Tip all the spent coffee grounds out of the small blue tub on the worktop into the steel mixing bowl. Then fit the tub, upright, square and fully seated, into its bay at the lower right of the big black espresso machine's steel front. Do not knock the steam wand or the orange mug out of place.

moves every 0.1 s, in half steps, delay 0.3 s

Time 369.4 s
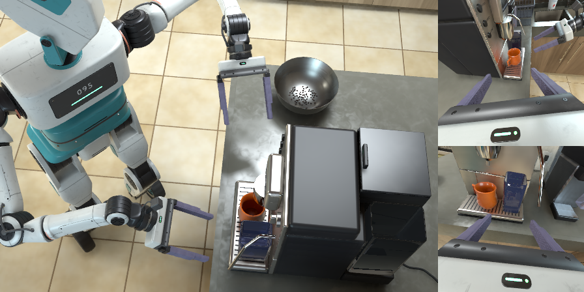C560 R497848380585553492491500400110e369836382 L525819456514557419401500483113e498803580

hold
hold
hold
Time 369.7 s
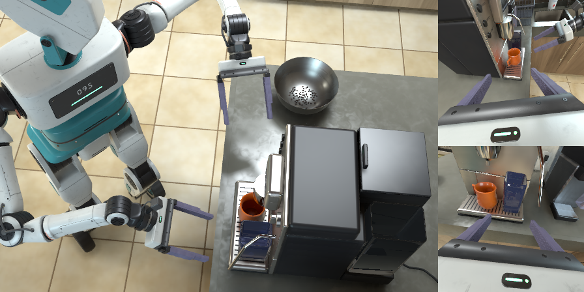C560 R497848380585553492491500400110e369836382 L525819456514557419401500483113e498803580

done
